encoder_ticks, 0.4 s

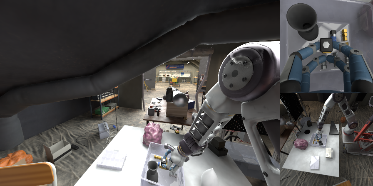R joints -6 31 122 67 28 -52, 816 165 801, 19 45 -87, 98 -8 18, 23, tips 19 -19 147, 18 20 147, -18 7 142, -18 -7 142. Torso joints 310. Base. Camera 332 212 1336, 95 23 -21, 24 -97 0
1976,2396,3436,2809,2366,1455,23,19,-19,147,18,20,147,-18,7,142,-18,-7,142,310,0,0,2048

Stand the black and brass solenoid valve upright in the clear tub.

1977,2427,3440,2874,2354,1381,8,19,-9,143,18,5,142,-18,7,142,-18,-6,142,310,0,0,2048
